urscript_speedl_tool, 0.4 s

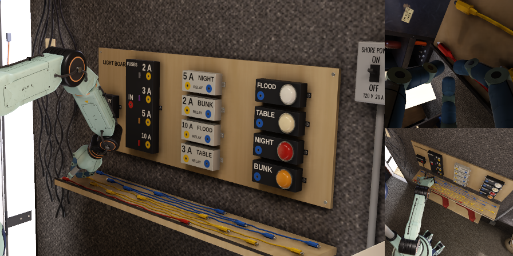R -389 541 2107, -55 62 56, 36 78 -51, 14, tips 0 -15 147, 13 7 147, -13 7 147. Base. Camera 583, 0 18 98, 100 -2 0

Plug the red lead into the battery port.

speedl(in_tool([0.001, -0.014, 0.037, 0.00, 0.00, 0.00]), a=5)
rq_move(229)
set_thumb([0.000, 0.000, 0.000])
set_index([0.000, 0.000, 0.000])
set_middle([0.000, 0.000, 0.000])
set_base([0.000, 0.000, 0.000])
